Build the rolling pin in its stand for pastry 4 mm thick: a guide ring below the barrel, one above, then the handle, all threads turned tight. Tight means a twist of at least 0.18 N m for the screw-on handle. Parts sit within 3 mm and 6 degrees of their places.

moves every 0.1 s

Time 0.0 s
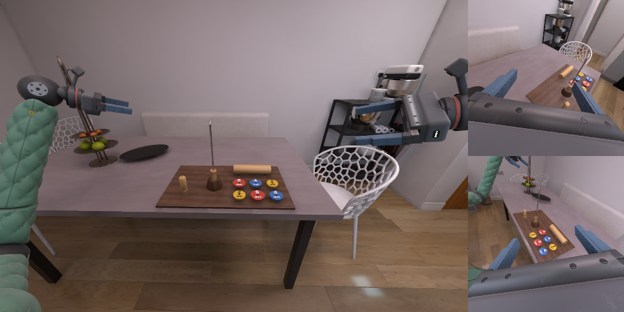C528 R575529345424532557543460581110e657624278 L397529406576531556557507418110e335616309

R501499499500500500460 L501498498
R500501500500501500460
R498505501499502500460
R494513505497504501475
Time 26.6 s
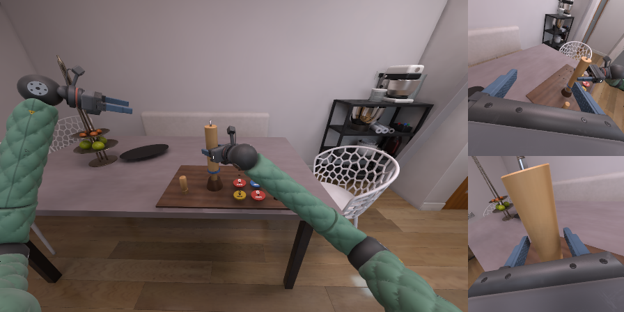C528 R474572403440522577579499562068e605627319 L398530406577531556557507418110e335616309

R504498494499500500500
R509498489498500499500
R517497480496501498500
R525498474494502497500
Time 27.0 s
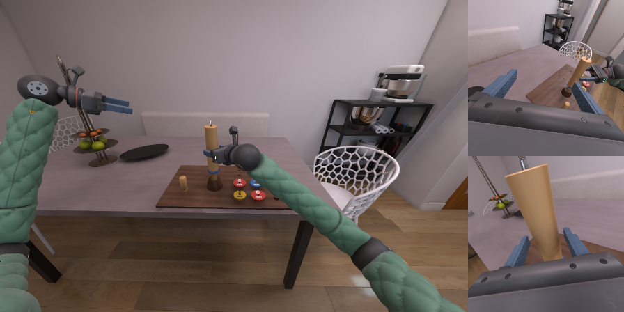C528 R477572399440525576579500561068e608626318 L398530406577531556557507418110e335616308

R535505477491504494500e527489493
R542514486487505492500e531485493
R544523497485505491500e529484493
R542527505484505490500
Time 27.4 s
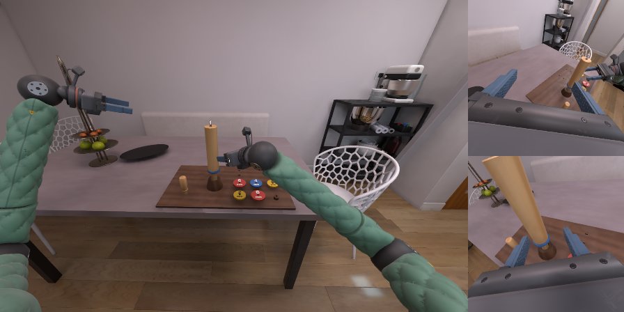C528 R493578393448543574583502556068e620621315 L398529406577531556557507418110e335616309

R541529510484506490500
R539528510484506490500
R541529509484506490500
R541527508485505490500
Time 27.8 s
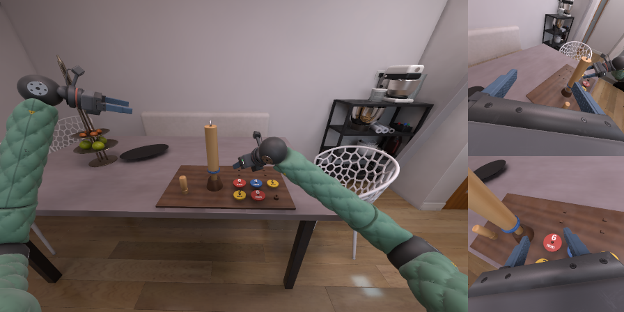C528 R510591397462566565587502548068e629616312 L398530406577531556557507418110e335616309

R538525508486505491500
R534522507487505492500
R526516505490504494500
R516509503493503496500
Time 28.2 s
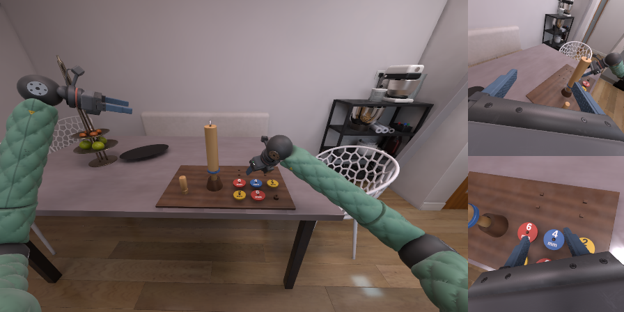C528 R524601400474580554591501542068e634612311 L398529406576531556557507418110e335616308

R507503500497501498500
R503500499
hold
hold
R500504500
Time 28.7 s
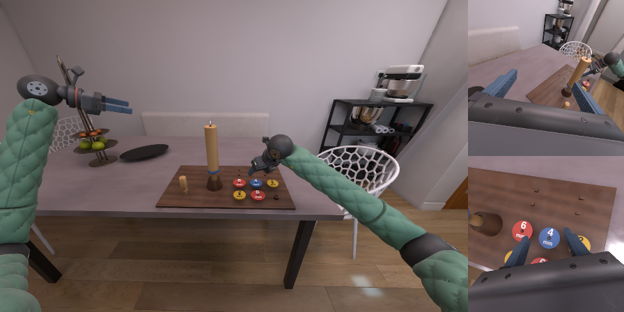C528 R525602401476582552591500542068e634611311 L398529406577531556557507418110e335616309

R500510501
R500519502
R499525503
R499528502
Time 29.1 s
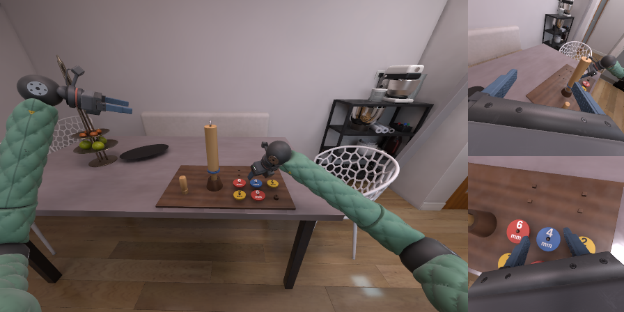C528 R525610402476582552591500542068e634615309 L398529406577531556557507418110e335616309

R500525500
R501519499
R500512499
R500505499
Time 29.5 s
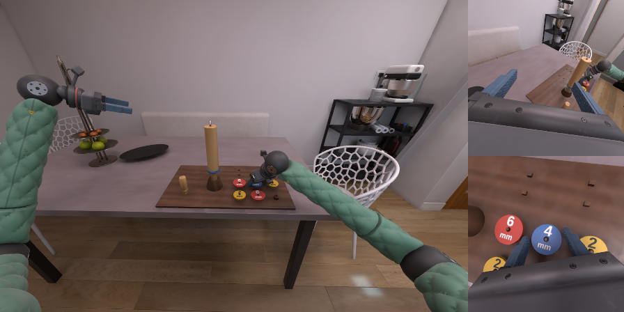C528 R525618402476582552591500542068e634619306 L398529406577531556557507418110e335616308

hold
hold
R501498499500500500476
hold
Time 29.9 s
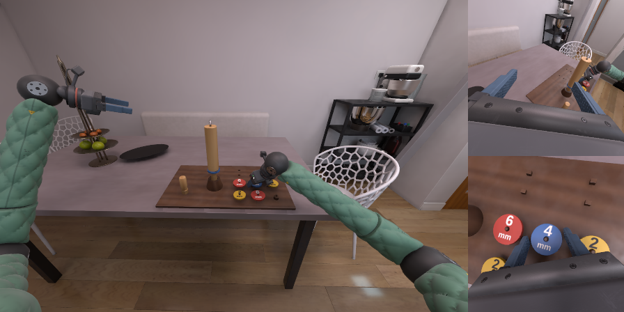C528 R525619402476582552591500542067e634620306 L398529406577531556557507418110e335616309

hold
hold
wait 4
R500493499
R500486499
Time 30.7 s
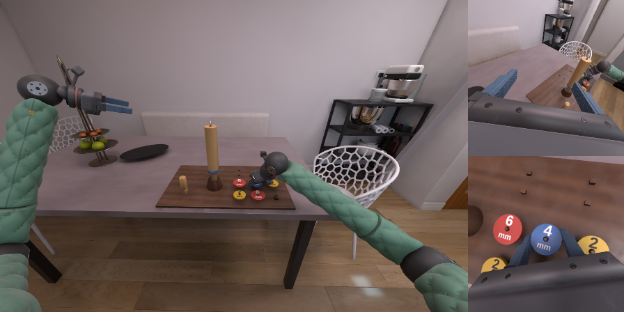C528 R525618402476582552591500542057e634619306 L398529406577531556557507418110e335616309

R500477499
R499469498
R493460498500498500500
R487454499499497499500
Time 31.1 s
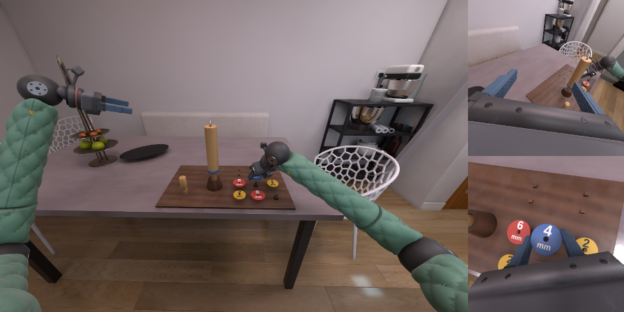C528 R523606402476582552591500542057e633613311 L398529406577531556557507418110e335616309

R483451499499496499500
R482449498499495499500
R482447498499495500500
R481448498499496500500
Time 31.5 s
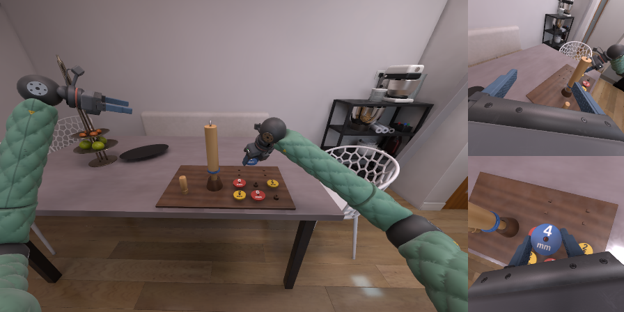C528 R516586402473583549588500548057e627601321 L398530406577531556557507418110e335616308

R481447499499496500500
R482450498499495499500
R481448498499495499500e474469521
R481449498499496499500
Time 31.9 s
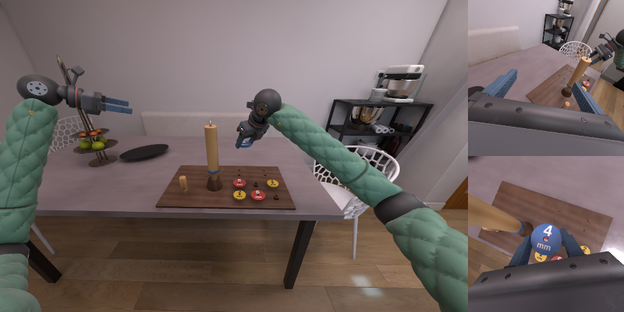C528 R509568402472584546585500553057e618587329 L398530406576531556557507418110e335616308

R480448498499496500500
R478450498500496500500
R473455498500496500500
R466460498500496499500e475454513
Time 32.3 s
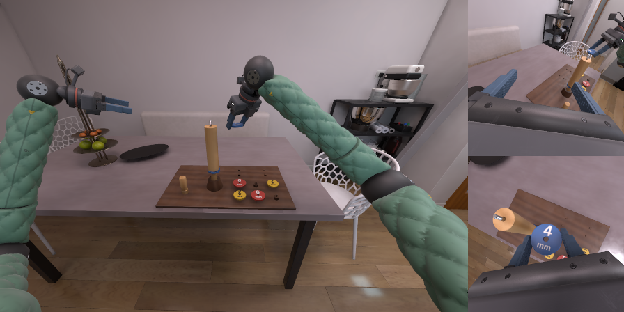C528 R498545402469585542581500559057e608572336 L398529406576531556557507418110e335616308

R459467499499497499500e471457513
R457474499500497500500e464470512
R459491499
R467506499
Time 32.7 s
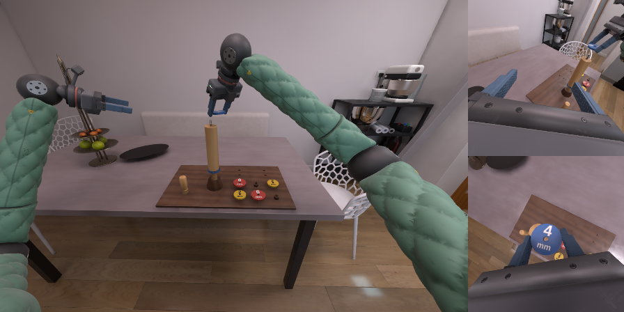C528 R483535402469586540578500562057e596557341 L398529406576531556557507418110e335616309

R480510499
R492510498
R499506498
hold
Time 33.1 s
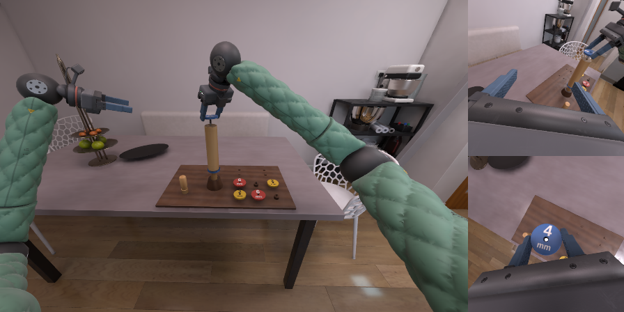C528 R475540402468586541578500562057e593559342 L398529405576531556557507418110e335615308

hold
hold
hold
R501500498
